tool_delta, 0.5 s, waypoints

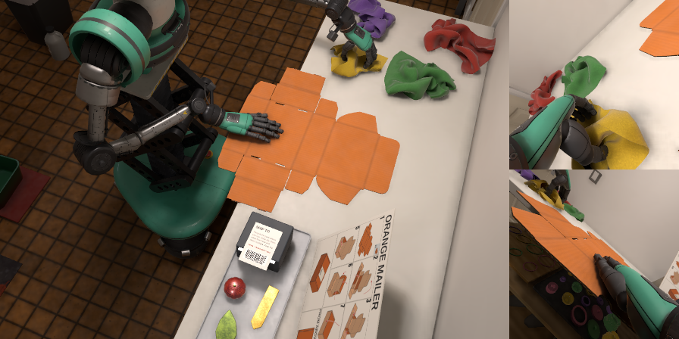R -2 1322 967, 39 92 -6, 91 -40 -13, 30, tips 55 104 74, 27 144 97, 4 154 102, -17 145 97, -40 123 85. L 347 1251 1234, -2 100 6, -94 -4 34, 60, tips 15 -9 124, 21 -84 125, 4 -84 125, -12 -85 122, -28 -87 110. Base. Camera 2073, 0 84 54, 100 0 0

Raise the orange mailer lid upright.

R498498503503500500497i499497503m500495505r500498502l500501499 L501506475500501500501t500500500i500500500m500500500r500500500l500500500 B500500500
